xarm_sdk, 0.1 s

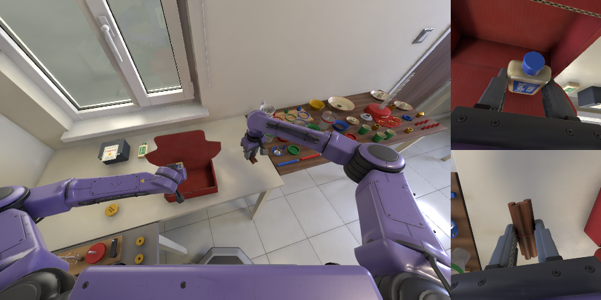R 552 -119 147, 0 0 -100, -47 88 0, 29. L 466 216 128, 59 14 -80, -24 97 0, 52. Base. Head 0 52. Camera 126 0 723, 62 0 -78, 0 -100 0
right.set_servo_cartesian([551.8, -118.6, 147.0, -180.0, 0.2, -151.8])
right.set_gripper_position(262)
left.set_servo_cartesian([466.2, 215.6, 127.5, -179.8, 37.3, -166.1])
left.set_gripper_position(467)
base.move(0.0, 0.0, 0.0)
head.move(-0.1, 51.6)

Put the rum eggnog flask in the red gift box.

right.set_servo_cartesian([551.6, -118.8, 147.1, -180.0, 0.2, -151.8])
right.set_gripper_position(204)
left.set_servo_cartesian([481.3, 153.7, 114.4, -179.9, 36.8, -167.2])
left.set_gripper_position(374)
base.move(0.3, 0.0, 0.0)
head.move(0.0, 51.6)
